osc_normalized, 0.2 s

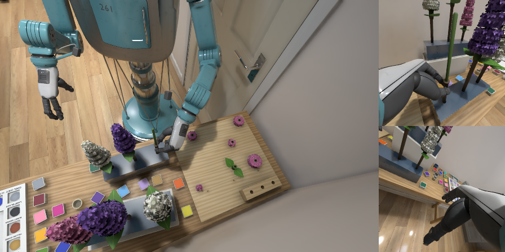R 416 -162 171, 0 0 -100, 100 0 0, 96, tips 15 -12 123, 21 106 124, 4 106 125. L 535 184 145, 16 -67 -73, -97 -25 1, 0, tips 16 -36 124, 17 -57 126, 6 -45 63. Base. Camera 751 249 761, -45 6 -89, -7 99 10

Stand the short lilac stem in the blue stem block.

[0.000, 0.000, 0.000, 0.000, 0.000, 0.000, -1.00, 0.000, 0.000, 0.000, 0.000, 0.000, 0.000, 0.000, 0.000, 0.000, 0.002, 0.000, -0.035, 0.000, 0.000, 0.000, 1.00, 0.000, 0.000, 0.000, 0.000, 0.000, 0.000, 0.000, 0.000, 0.000, 0.000, 0.000, 0.000]
